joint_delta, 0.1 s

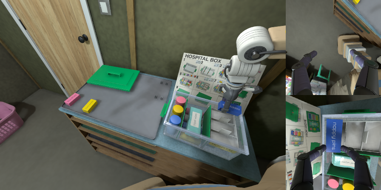R joints 132 61 -141 119 -81 -3 3, 313 -497 171, 3 -30 -95, -74 64 -22, 36, tips 0 -27 146, 0 26 146. L joints 154 32 -139 95 -82 49 -137, 368 349 384, 0 0 -100, 0 -100 0, 91, tips 0 54 146, 0 -53 147. Torso joints 530. Base. Head -18 46. Camera 95 -26 600, 66 -21 -72, -31 -95 0

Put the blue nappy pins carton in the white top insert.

R501502498501496494505486t500509497i500487497 L500500500500500500500501t500501500i500500500 B500500500 E500500
